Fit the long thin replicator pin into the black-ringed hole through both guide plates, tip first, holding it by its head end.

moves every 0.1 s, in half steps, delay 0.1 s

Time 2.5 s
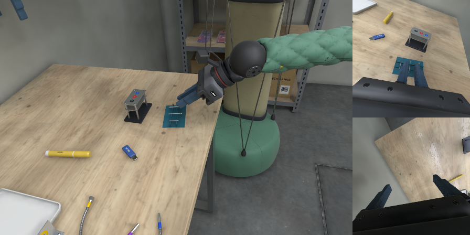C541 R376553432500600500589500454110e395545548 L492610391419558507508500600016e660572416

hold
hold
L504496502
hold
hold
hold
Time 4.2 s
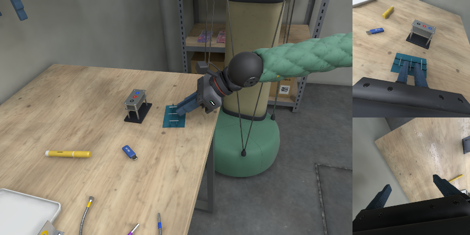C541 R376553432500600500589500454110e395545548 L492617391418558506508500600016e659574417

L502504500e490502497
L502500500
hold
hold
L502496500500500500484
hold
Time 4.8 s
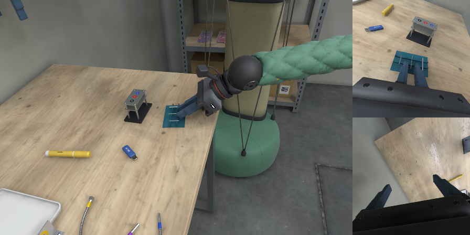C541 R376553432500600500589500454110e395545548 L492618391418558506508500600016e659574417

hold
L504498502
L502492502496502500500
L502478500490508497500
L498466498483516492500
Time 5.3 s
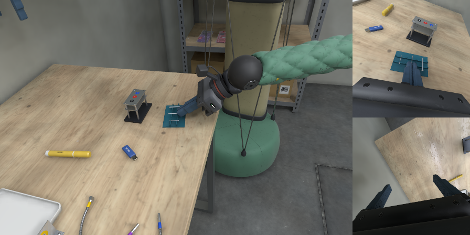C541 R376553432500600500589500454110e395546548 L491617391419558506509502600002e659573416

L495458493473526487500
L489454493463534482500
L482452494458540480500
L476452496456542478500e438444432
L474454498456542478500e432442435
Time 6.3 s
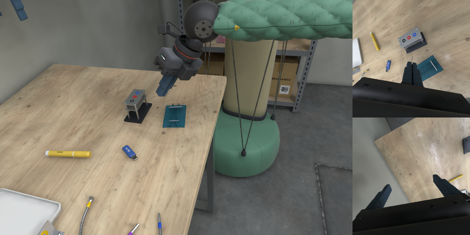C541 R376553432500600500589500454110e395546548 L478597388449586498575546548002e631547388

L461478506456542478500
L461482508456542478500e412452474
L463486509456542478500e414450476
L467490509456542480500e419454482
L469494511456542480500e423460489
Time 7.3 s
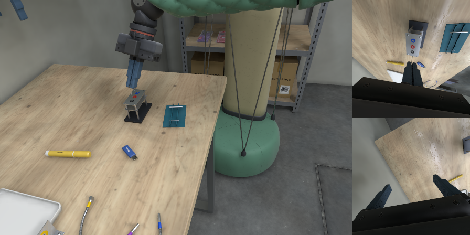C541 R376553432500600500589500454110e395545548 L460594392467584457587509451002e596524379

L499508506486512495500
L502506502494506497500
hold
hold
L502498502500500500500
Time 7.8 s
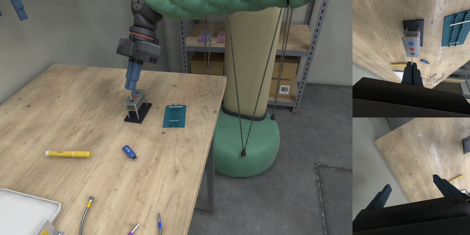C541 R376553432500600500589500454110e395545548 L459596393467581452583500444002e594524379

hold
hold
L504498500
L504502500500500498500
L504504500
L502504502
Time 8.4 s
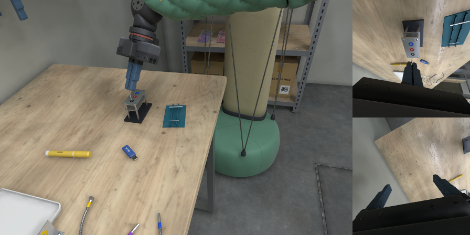C541 R376553432500600500589500454110e395546548 L459597393468582452583500444002e594524379

L502502502
L502502502
hold
hold
hold
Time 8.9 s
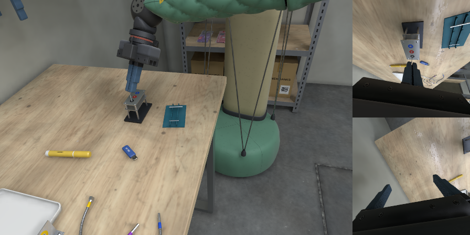C541 R376553432500600500589500454110e395546548 L459598393468582452583499444002e594525380

L504506500500500502500
L504514500e491508505
L504516500
L502512500
L502508502
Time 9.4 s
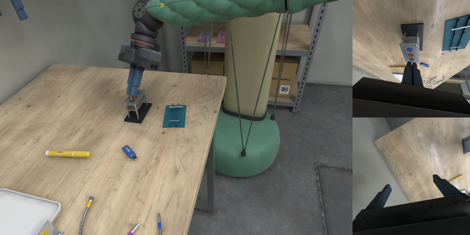C541 R376553432500600500589500454110e395545548 L459602393467582452583500444002e594526380

L502504502
L502502500
L502504500
L502506500
L502508500
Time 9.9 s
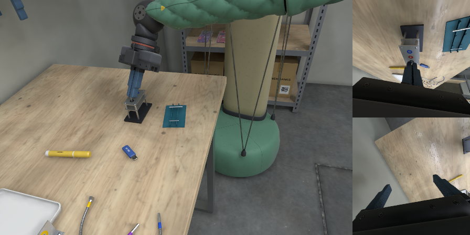C541 R376552432500600500589500454110e395545548 L459602393467581452583500444002e594527380

hold
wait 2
L504506502
hold
L502508502
hold
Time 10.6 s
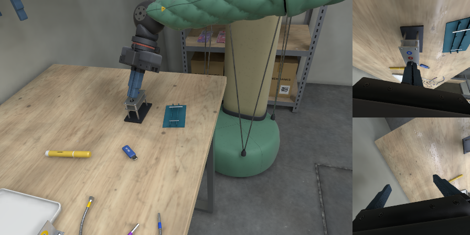C541 R376553432500600500589500454110e395546548 L459604393467582452583500444002e594528381

hold
hold
L504496500500500502514
hold
L502496500500500500500
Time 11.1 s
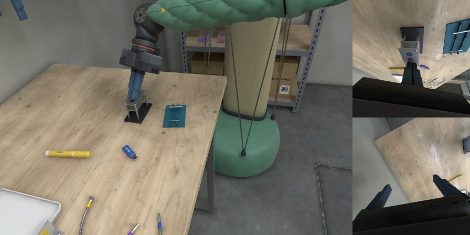C541 R376553432500600500589500454110e395545548 L459604393467581452583501444008e594528381

hold
L502494502
L504476504
L506452505e495478491
L511426511e497462486
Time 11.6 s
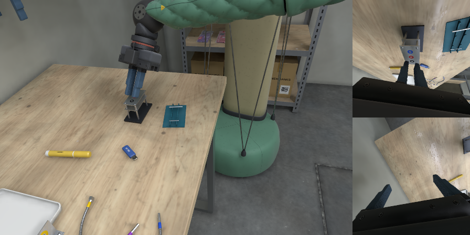C541 R376553432500600500589500454110e395546548 L459599394467582452583500444016e594525380

L514412517e499460486
L515422515e499468490
L511452511e496484496
L505474507e492494499
hold
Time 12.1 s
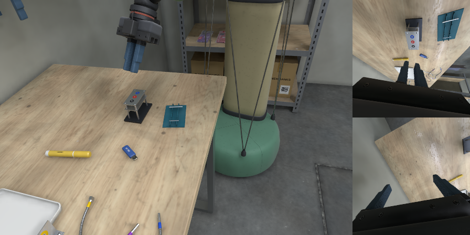C541 R376552432500600500589500454110e395546548 L462583397467582452583500444016e596517377

hold
hold
hold
hold
hold
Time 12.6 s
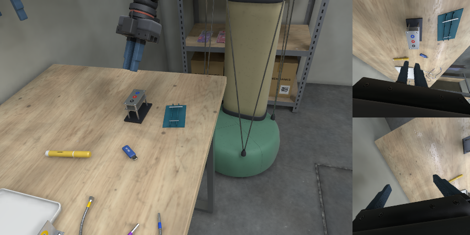C541 R376553432500600500589500454110e395546548 L462583397467582452583500444016e596517377

hold
hold
hold
hold
hold
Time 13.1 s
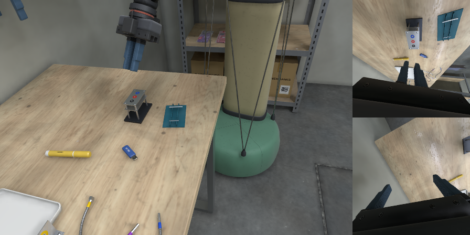C541 R376553432500600500589500454110e395546548 L462583397467582452583500444016e596517377

done
